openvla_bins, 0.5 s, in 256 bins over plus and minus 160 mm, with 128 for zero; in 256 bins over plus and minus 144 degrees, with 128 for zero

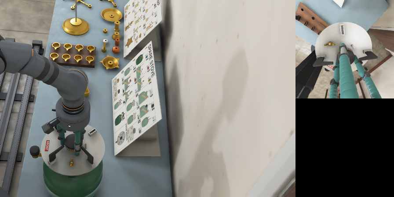R -243 148 1298, -13 63 76, 98 17 3, 55. Camera 1391, 15 -64 -76

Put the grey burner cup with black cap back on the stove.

128 129 129 128 128 128 133
